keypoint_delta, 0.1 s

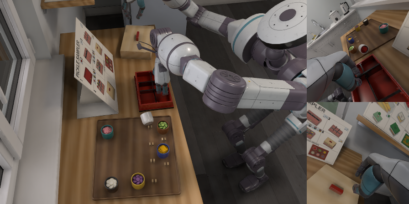R -111 933 1421, -7 100 0, -100 -7 7, 27, tips 22 34 153, 30 82 155, 6 82 154. L 28 1039 970, 0 99 14, -14 -14 98, 0, tips 21 -47 152, 29 -67 154, 6 -67 154. Base. Camera 1102, 0 76 65, 100 0 0

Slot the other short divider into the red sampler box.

R500501500504500500495499500t500500500i500500500m500501500 L499503516502505475502500475t502484494i500510496m500506497 B500500500
